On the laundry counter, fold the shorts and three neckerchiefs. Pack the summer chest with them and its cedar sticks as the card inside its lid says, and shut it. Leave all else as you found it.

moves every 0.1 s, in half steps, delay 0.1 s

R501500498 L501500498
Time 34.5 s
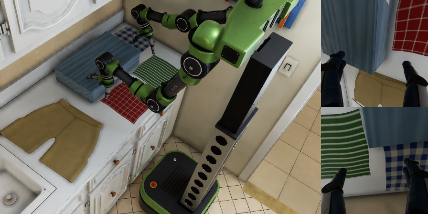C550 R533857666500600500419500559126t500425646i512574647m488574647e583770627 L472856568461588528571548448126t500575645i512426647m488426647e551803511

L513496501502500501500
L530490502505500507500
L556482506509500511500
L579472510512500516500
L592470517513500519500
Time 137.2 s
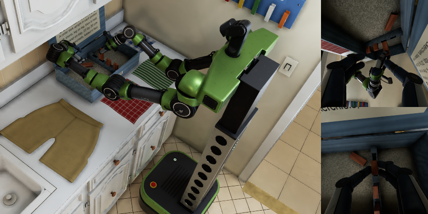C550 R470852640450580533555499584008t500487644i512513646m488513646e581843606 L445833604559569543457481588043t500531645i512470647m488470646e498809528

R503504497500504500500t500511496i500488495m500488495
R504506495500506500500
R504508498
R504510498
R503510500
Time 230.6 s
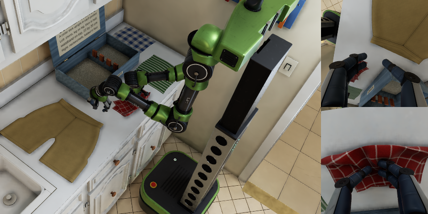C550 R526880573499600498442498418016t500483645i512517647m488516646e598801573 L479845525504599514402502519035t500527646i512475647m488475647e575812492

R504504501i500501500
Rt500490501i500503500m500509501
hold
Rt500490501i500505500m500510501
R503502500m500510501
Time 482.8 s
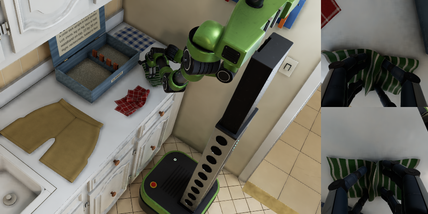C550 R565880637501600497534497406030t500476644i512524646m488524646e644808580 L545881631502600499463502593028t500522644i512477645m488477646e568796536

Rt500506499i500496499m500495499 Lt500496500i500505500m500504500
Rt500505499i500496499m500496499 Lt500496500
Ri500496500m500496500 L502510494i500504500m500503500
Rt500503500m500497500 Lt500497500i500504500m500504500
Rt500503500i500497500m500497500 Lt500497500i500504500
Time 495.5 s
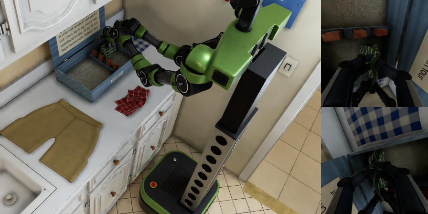C550 R486850670476594525566534433000t500493643i512507644m488509645e588815607 L473851654481593530429466562000t500506642i512492645m488492645e541805552

hold
hold
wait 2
R493502505498500499500 L495500503498500499500
R484504510497500497500 L485502508497500497500
R477506514494500495500 L477504514497500495500
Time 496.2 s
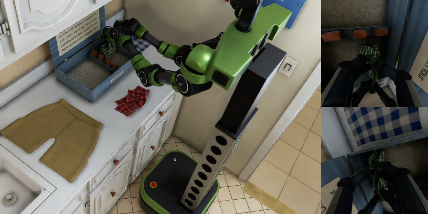C550 R486851670477594524566534433000t500493643i512507644m488509645e587814607 L473851654482594530429467562000t500506642i512492645m488492644e540803553

R474510514494500495500m500485494 L474508517495500493500
R482514511494500495500 L482512511495500493500
R493518505494500495500 L493514505495500496500
R507522495 L508520494497500497500
R516524490m500485493 L518524489
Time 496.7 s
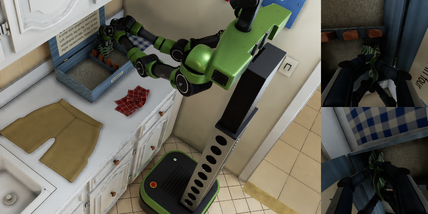C550 R481854672481596520568527432000t500493643i512507644m488509645e582808611 L469854657486595526428472563000t500506642i512492645m488492644e535794558

R523526486t500517491 L524526484
R526522483 L526522483
R527520481 L527520481
R527518481 L527518481
R527518481 L527518481
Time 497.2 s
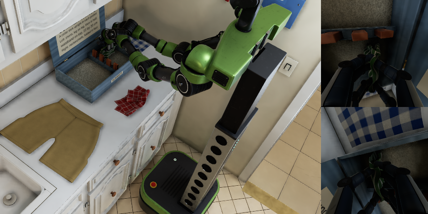C550 R486858669481596519568527432000t500493643i512507644m488509645e587814608 L473858654486596526427472563000t500506642i512492645m488492644e540802554

R527520481 L526518483
R523522483 L524522481
R522526484 L523524483
R520528486 L522528484
R519528487 L519528487
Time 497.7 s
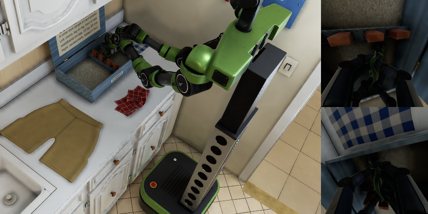C550 R491863666481596519568527432000t500493643i512507644m488509645e592818605 L479863650486596526427472563000t500506642i512492645m488492644e543808550

R515524489 L515524489
R512520492 L511520491t500486493
R508512494 L507514492
hold
hold
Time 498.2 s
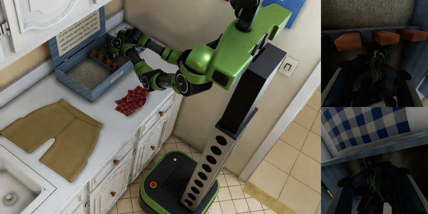C550 R494867664481596519568527432000t500493643i512507644m488509645e594820604 L481867648486596526427473563000t500506642i512491645m488492644e545810548

L501500498
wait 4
L501498498
hold
hold
hold
R504506498498502499500 L505506497498502499500
R507510495495502496500 L508510494497502495500
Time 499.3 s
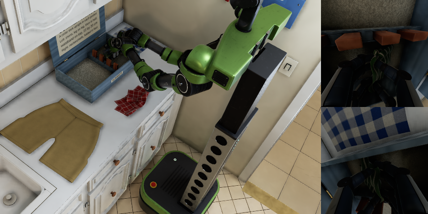C550 R494868664481596519568527431000t500493643i512507644m488509645e594820604 L481867648486596526428473563000t500506642i512491645m488492644e545810548

R511518494491504492500 L512518492492504491500
R514522491488506489500 L514522491489504488500
R515526489488508487500 L515524489488506487500
R515524489488508487500 L515526489488506487500
R514522491488506489500 L514522491489506488500
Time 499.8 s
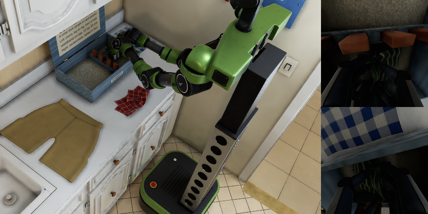C550 R497872662489599512566516427000t500493643i512507644m488509645e592818605 L484872646496598519428484568000t500506642i512491645m488492644e543807550

R512516492491504492500 L512516492492504491500
R507510495
hold
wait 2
R504502498t500514493i500489496m500487494 L503500497t500488494i500512495m500512495
R505502497t500505498i500497499m500495498 L504502495t500497499i500504499m500504499
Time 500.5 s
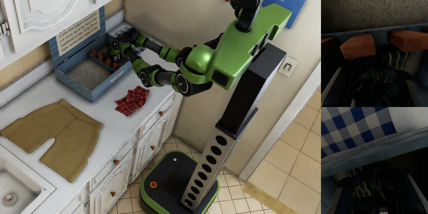C550 R498874661493599508565511425000t500493643i512507644m488509645e591818605 L486874646500599515429489569000t500506642i512491645m488492644e542806552

R508502494t500493502i500507502m500505501 L508502494t500509502i500494501m500494501
R509500492t500490503i500509502m500507501 L509500492t500511504i500492502m500491502
R514500491t500485503i500514502m500512501 L512500489t500516504i500488502m500487502
R515500489t500492502i500507501m500506501 L516500488t500509502i500493501m500493501
R518500486t500494500i500506500m500506500 L518502486t500506500i500494500m500494500
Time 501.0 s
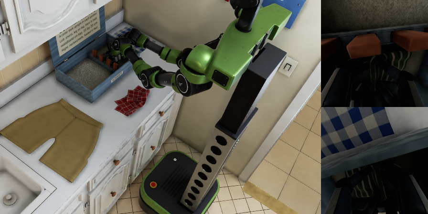C550 R500874660493599508565511425018t500481646i512517647m488517646e594820604 L487874644500599515429489569019t500519646i512483647m488482646e544809549

R518498486t500497500i500503500m500504500 L519500485m500497500
R518496486i500503500 L518496486t500502500
R516490488t500497500i500503500m500503500 L516488488t500502500i500497500m500497500
R512478489t500498500 L514478491i500498500m500498500
R509468492 L508468494
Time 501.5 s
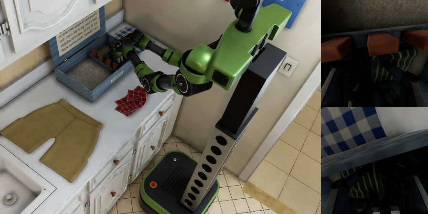C550 R503873658493599508565511425028t500477646i512522647m488522647e597822602 L491873642500599515429489569028t500523645i512478647m488478647e547813546

R505464494 L505464497
R503460497t500499500i500501500m500501500 L503462497t500501500i500499500m500499500
R501450498 L501450498
R501438498t500499500i500501500m500501500 L501438498t500501500i500499500m500499500
R501430498 L501428498
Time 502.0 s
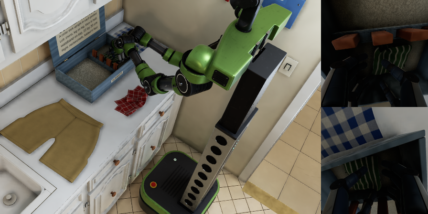C550 R504864657493599508565511425031t500475646i512524647m488524647e597822602 L491864641500599515429489569031t500525645i512476647m488476647e547814545

R501426498t500499500i500501500m500501500 L501426498t500501500i500499500m500499500
R501426498 L501426498
R500428500 L501430498
R501440498 L501440498
R501454498 L501454498
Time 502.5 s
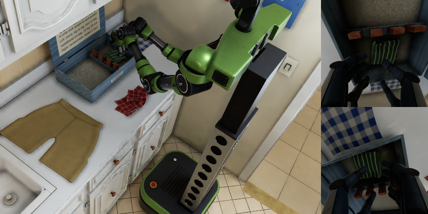C550 R504848657493599508565511425033t500474646i512525647m488524647e594820604 L492848641500599515429489569033t500526646i512476647m488476647e546812547

R501472498 L501472498
hold
hold
hold
R511498488498500499500 L506496481497498500500t500501500m500499500
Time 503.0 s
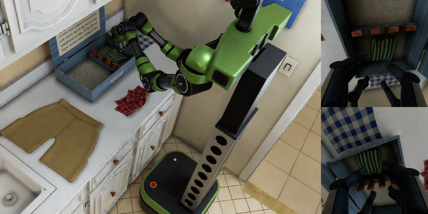C550 R504843657493599508565511425033t500474646i512525647m488525647e593819604 L491843641500599515429489569033t500526646i512475647m488475647e546811548

R522494474 L510492461494494500500
R537490455497500497500 L515486434493492502500
R546486442497500497500t500499500i500501500m500501500 L521482415490488502500i500499500
R550488434495500496500 L523484403490486502500
R549490432 L525486399487486502500
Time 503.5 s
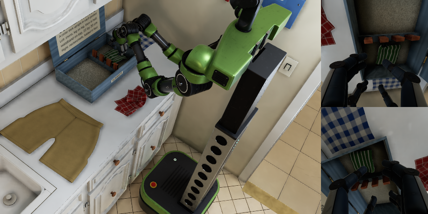C550 R511841648494600506565508425034t500474646i512525647m488525647e598823600 L495840628498599510424492565035t500527646i512475647m488475647e549818541

R549494432495500496500i500501500m500501500 L525490399487486502500
R549498432 L527494399489486501500t500501500i500499500m500499500
R548500430495498496500 L527498399492488501500
R548502430497496495500t500499500i500501500m500501500 L527502399494490498500
R545504430497494495500 L527506399495492496500
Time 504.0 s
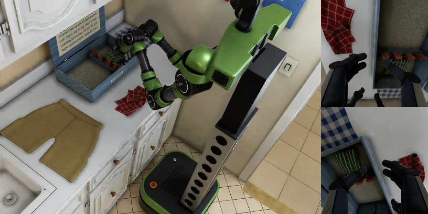C550 R522840633497600504566505425035t500473646i512526647m488526647e606829593 L500838606496600504419495558036t500527646i512474647m488474647e555826529

R543508429495492496500 L527508399495494496500t500501500i500499500m500499500
R542512428497492497500 L529510400495494496500
R542516428497492497500 L529512400497494497500
R542518428497492497500 L530514399497492497500
R542520428495492496500t500499500i500501500m500501500 L530518399497492497500
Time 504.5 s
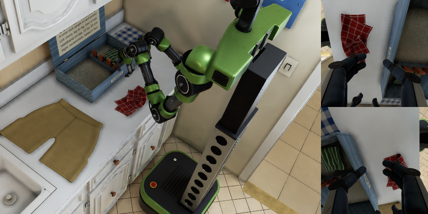C550 R531842617499600502571502429037t500472646i512527647m488527647e615833587 L506840584498600502416498554038t500528646i512473647m488473647e562833514

R540524426495492496500 L530522402495492496500
R539528425495492496500 L532524403497494495500t500501500i500499500m500499500
R538530427497492497500 L532528403497494495500
R536532428497492497500 L532530403498494496500
R530528438497494497500 L527526417497494497500
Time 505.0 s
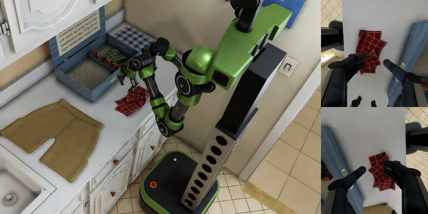C550 R539848601501600499575499434038t500472646i512527647m488527647e626836582 L513846562502600500413501549040t500529646i512472647m488472647e573837497

R524524452497494497500 L521522436
R514514472 L513514464
R506508487
hold
hold
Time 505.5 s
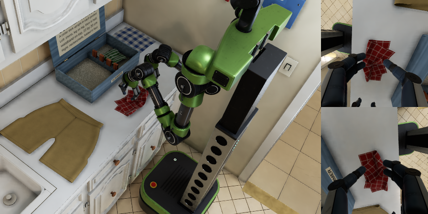C550 R542851595502600498577497436038t500472646i512527647m488527647e630836581 L516848554502600499412502548040t500529646i512472647m488472647e578837491

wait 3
R502502501
hold
L503502500
hold
hold
L500502500
R498502499 L499504502
R483506493498502499500 L492510509498500499500
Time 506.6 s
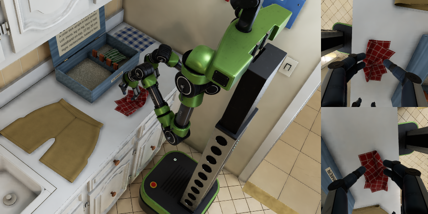C550 R542851595502600498577497436038t500472646i512527647m488527647e630836581 L516848554502600499412502548040t500529646i512472647m488472647e578837491

R464512487497506497500 L484520521497500495500t500499500m500501500
R441524480494510495500 L471534536497500492500
R426536475492512491500t500501500i500499500m500499500 L463548545494502489500i500501500
R423546472491514489500 L463556545494502489500
R430550476489516491500t500502500 L467560540494504489500t500499500m500501500
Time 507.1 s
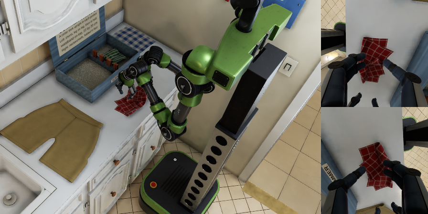C550 R530857591507600493572490431037t500472646i512527647m488527647e618834581 L510856561509600495413510548038t500528646i512473647m488473647e572837498

R448556481489516491500t500501500 L475564531494504489500i500501500
R464560487491514492500 L482566524494502489500
R478566492492510493500 L488568514497502492500
R490568496495508496500 L495568506498502493500
R498564499 L500560500
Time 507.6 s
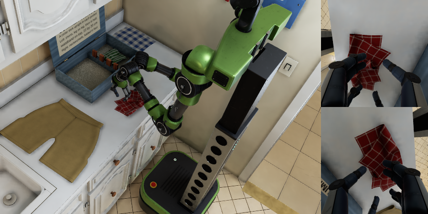C550 R521870588513598486564481425036t500473646i512527647m488527647e610831581 L505870566517598491415519549037t500527646i512474647m488474647e568836502

R501552498 L503548500500500500500
R504534498 L503530500
hold
hold
hold
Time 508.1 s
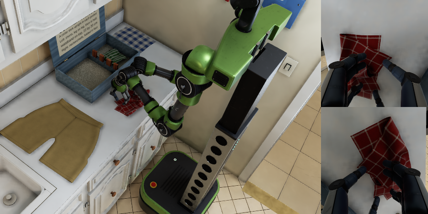C550 R521877588513598486563481425036t500473646i512527647m488527647e611832581 L505877566517598491415519549037t500527646i512474647m488474647e569836501

hold
R502504501 L501506498
R500508503 L501510498
R500512503 L503512497
R500512503 L504512498
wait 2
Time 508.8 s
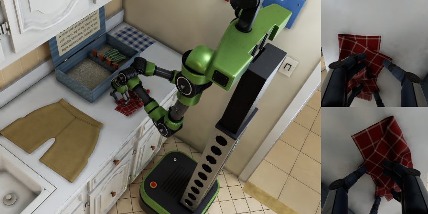C550 R521879588513598486563481425036t500473646i512527647m488527647e611832581 L506879566517598491415519549037t500527646i512474647m488474647e569836501

hold
R503502500
R503504500 L501504498
hold
R501504498 L501506498
L503508500
hold
R503504500t500499500
R502504504 L501506496
R501504508 L500504494
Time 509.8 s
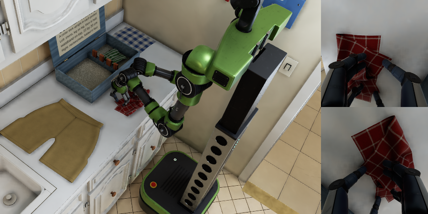C550 R521879588512598486563481425036t500473646i512527647m488527647e611832581 L505879566516598491415518549036t500526645i512474647m488474647e569836500

R500504516 L497504492t500502501
R500504521t500498500 L495506490
R500506524 L495506490
R500506527 L494506489
R503506527t500497501 L495506488t500503501
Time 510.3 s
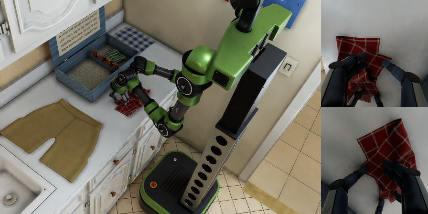C550 R521879592512598486563481425034t500475645i512527647m488527647e611831582 L504879565516598491415518550035t500526645i512474647m488474647e569836500

R505506528t500496501 L494506489t500504501
R506506527 L494506489
R506506527t500495502 L494506489
R507506525 L494506489t500504501
R509506524t500494502 L494506489
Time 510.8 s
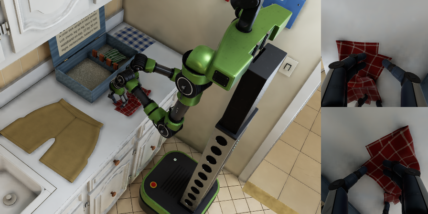C550 R522879598512598486563481425034t500475645i512527647m488527647e611832584 L503879563516598491415518550036t500526645i512474647m488474647e569836500

R510508525 L494506489t500504501
R512508526t500494501 L492506488
R513506527 L492506488t500504501
R514506526t500493501 L492506491
R513506522 L494506492
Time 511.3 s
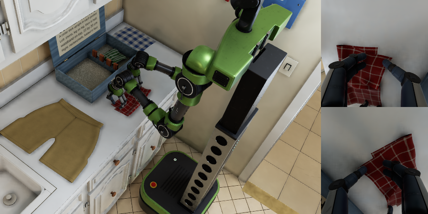C550 R523879603512598486563481425035t500473645i512527647m488527647e613832585 L501879560516598491415518550036t500527645i512474647m488474647e569836499

R510506516 L495506493
R506506511
Lt500504501
hold
hold
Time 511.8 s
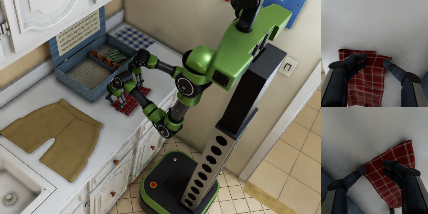C550 R525879606512598486563481425037t500472645i512527647m488527647e613832586 L500879560516598491415518550037t500527645i512474647m488474647e569836499

R503502500502498501500t500497501m500499500 L501500498500500500500t500501500i500501500m500501500
R501496498503494503500t500503499i500496499m500496499 L503496500502500504500t500501500
R500494497506490505500t500510497i500492498m500492498 L504494501503500508500t500495499i500504499m500504499
R498492496508486509500t500517494i500487496m500487496 L507492504506500511500t500497500i500501500m500501500
R500496494509484511500t500516495i500488497m500488497 L508494507508502512500t500495499i500504499m500504499
